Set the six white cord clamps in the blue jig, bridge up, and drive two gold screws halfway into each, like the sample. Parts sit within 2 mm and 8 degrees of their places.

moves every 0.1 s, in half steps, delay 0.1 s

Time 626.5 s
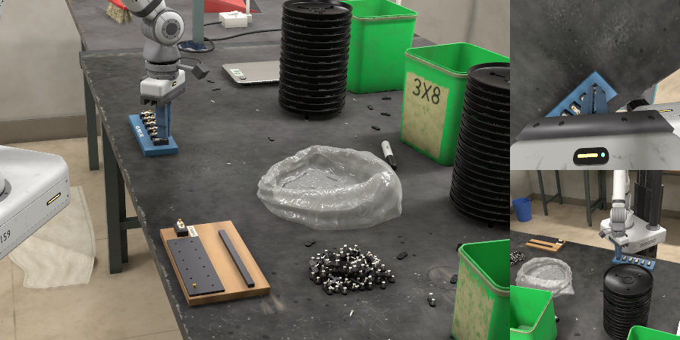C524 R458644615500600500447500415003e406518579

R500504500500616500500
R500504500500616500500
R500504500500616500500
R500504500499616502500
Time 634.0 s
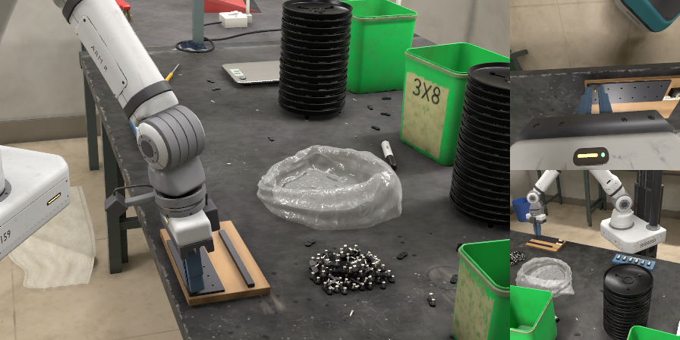C524 R485646481513599505465500594011e420529521

R497500500
hold
hold
R500500500500500500497
hold
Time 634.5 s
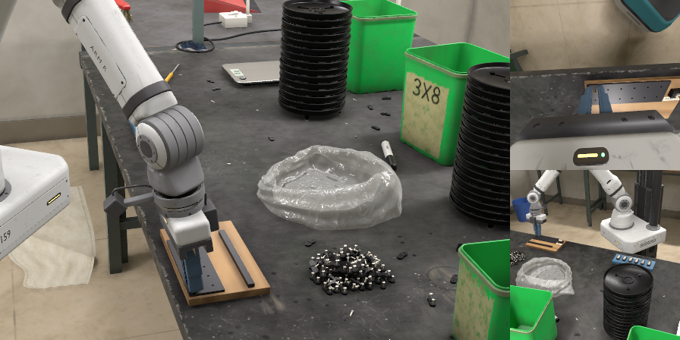C524 R485646481513599505465500594011e420529521

hold
R500500500500500500497
hold
hold
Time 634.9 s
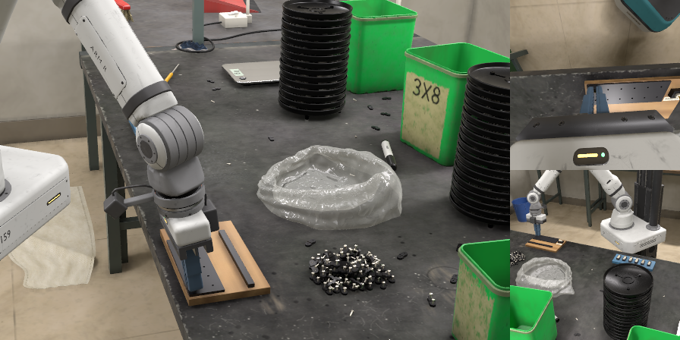C524 R485646481513599505465500594004e420529521

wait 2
R500496500498500499505
R497490500498496499500
R497480500499474502500
R496470505500450503500
R496460522500438503500
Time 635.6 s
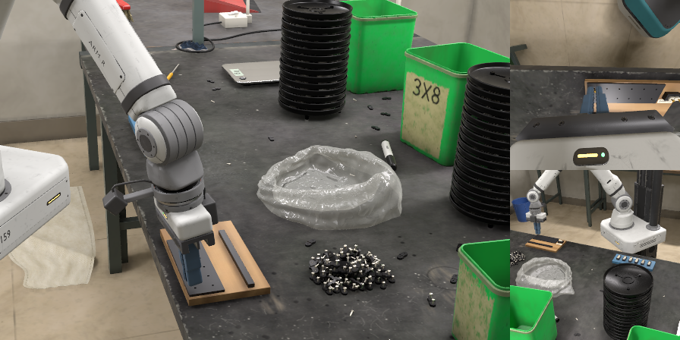C524 R484642481512599507449500586004e419528522

R488452544499436502500
R481452574496434502500
R475460597498434503500
R475468614499436502500
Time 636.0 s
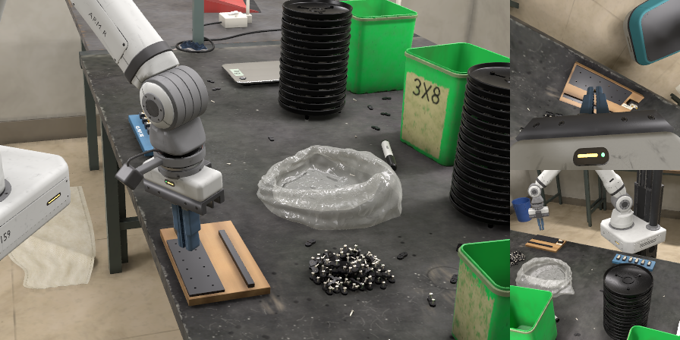C524 R481633496506599509415500552004e413522532

R473474623499436502500
R469478628499436502500
R469482628499436502500
R469488628500436500500
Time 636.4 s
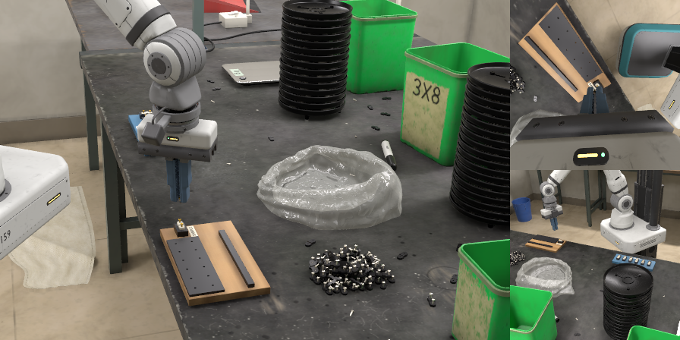C524 R475628522501600508400500508004e404516545

R471492629498436499500
R472494630498436499500
R472496630498436499500
R471498629500436500500
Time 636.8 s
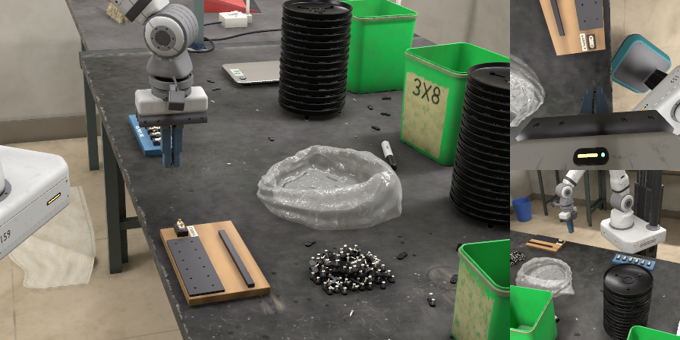C524 R468627550498600506408500461004e396513554

R471500629500436500500
R472504630498436499500
R475508630500436497500
R473510626501436498500
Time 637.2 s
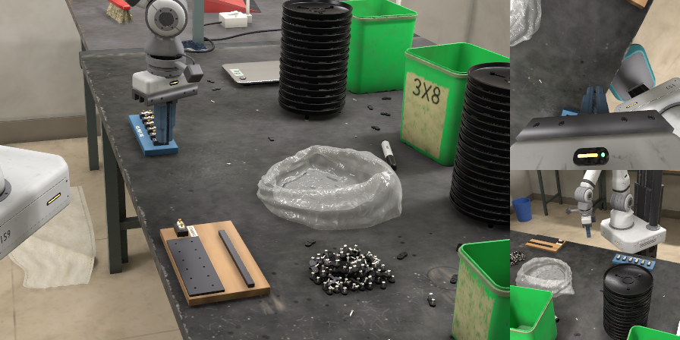C524 R462628577497600502436500423004e393512561

R474514622501438498500
R479516612501438498500
R481518599501436498500
R483520583501436498500
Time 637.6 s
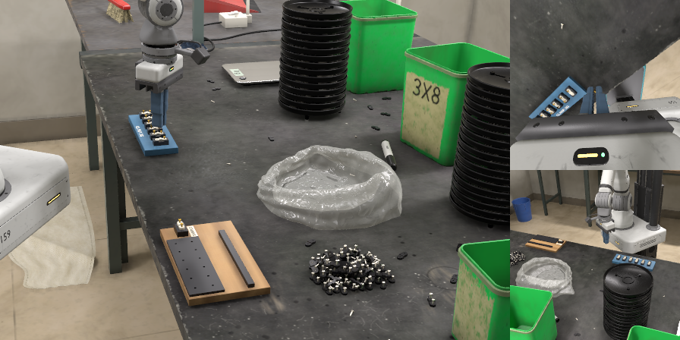C524 R457631600497600500478500402004e395513568

R488522571501436498500
R491526557502436497500
R494526541502438497500
R494522524501452498500
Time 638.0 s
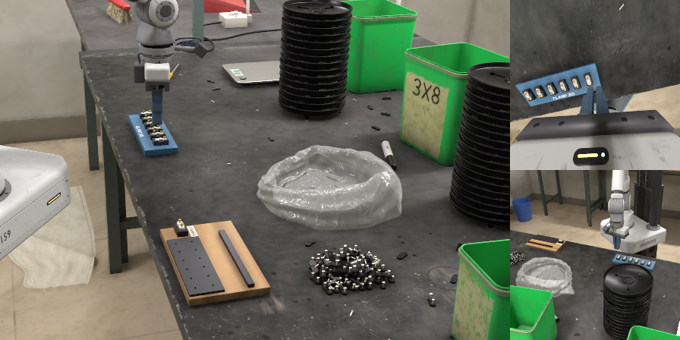C524 R455636613500600500525500403004e399515574

R499518512501468498500
R500510503501484498500
R500502500
hold
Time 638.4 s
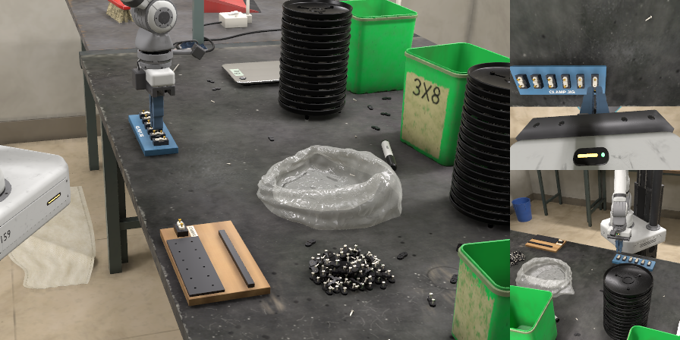C524 R455638614500600500539500408004e400515575

hold
R500506500500502500490
R500512500
R500514500
R500514500
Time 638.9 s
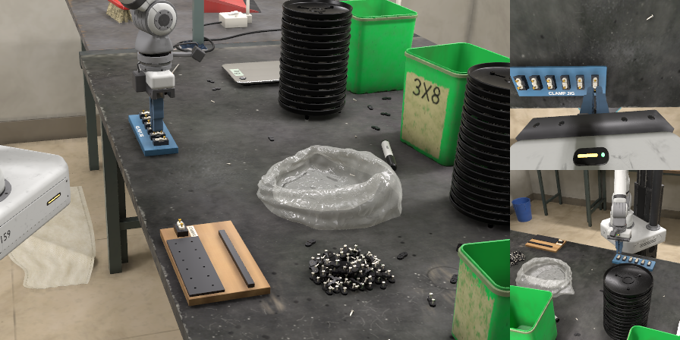C524 R455640614500600500539500408004e401516576

R500512500
R500508500
R500506500
R500506500
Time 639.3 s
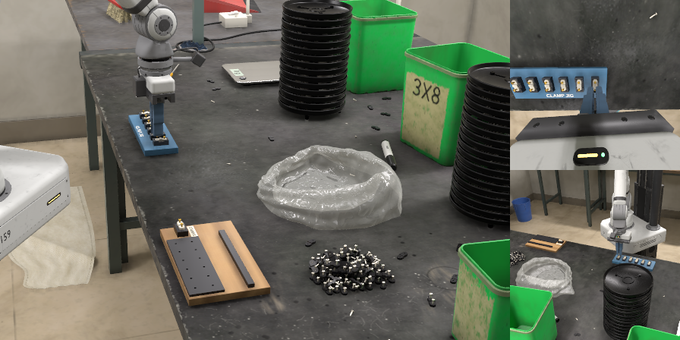C524 R455642614500600500539500408004e402517577

hold
R500502500
R500502500
R500504500
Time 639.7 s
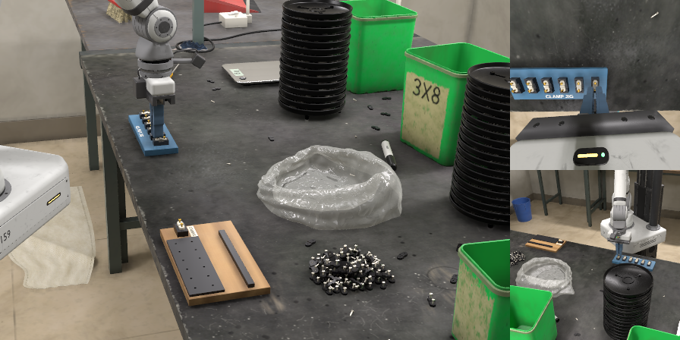C524 R455643614500600500539500408004e403517577

hold
hold
R500504500500546500500
R500504500500592500500
